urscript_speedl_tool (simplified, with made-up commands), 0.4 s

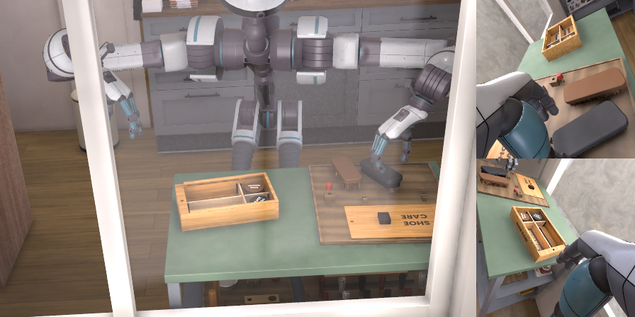R -367 795 1731, 0 100 0, 72 0 -69, 119, tips 21 -14 152, 30 130 154, 6 130 155. L 406 912 1669, 1 100 0, 88 -1 47, 70, tips 22 -13 153, 30 -103 155, 6 -103 154. Camera 1002, -2 47 88, 100 4 0

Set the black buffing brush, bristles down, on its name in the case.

right: speedl(in_tool([0.000, -0.001, 0.000, 0.00, 0.00, 0.00]), a=5)
right: rq_move(0)
right: set_thumb([0.000, 0.000, 0.000])
right: set_index([0.000, 0.000, 0.000])
right: set_middle([0.000, 0.000, 0.000])
left: speedl(in_tool([0.003, -0.003, 0.078, 0.02, -0.01, 0.00]), a=5)
left: rq_move(105)
left: set_thumb([0.000, 0.000, 0.000])
left: set_index([0.000, 0.000, 0.000])
left: set_middle([0.000, 0.000, 0.000])
